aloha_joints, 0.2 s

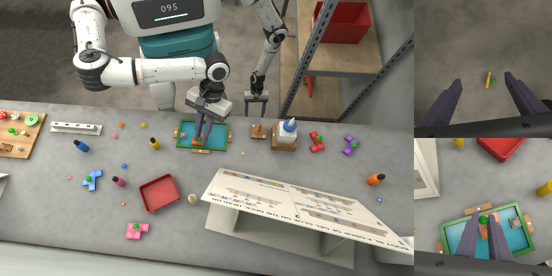R joints 99 -3 -99 86 -100 98 130, 469 18 843, 34 -29 -89, -67 -75 -1, 17. L joints -3 35 -86 46 -81 -25 -26, 146 343 271, 41 -9 -91, -19 -98 0, 80. Torso joints 245. Base. Camera 806 25 1601, -40 1 -92, 18 98 -6
[-0.045, 0.608, -1.506, 0.800, -1.412, -0.434, -0.450, 0.63, 1.733, -0.060, -1.725, 1.509, -1.754, 1.719, 2.276, 0.13, 0.245, 0.000, 0.000, 0.000]

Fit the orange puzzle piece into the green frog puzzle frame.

[-0.045, 0.608, -1.506, 0.800, -1.413, -0.434, -0.448, 0.63, 1.721, -0.063, -1.733, 1.510, -1.762, 1.711, 2.282, 0.00, 0.245, 0.000, 0.000, 0.000]
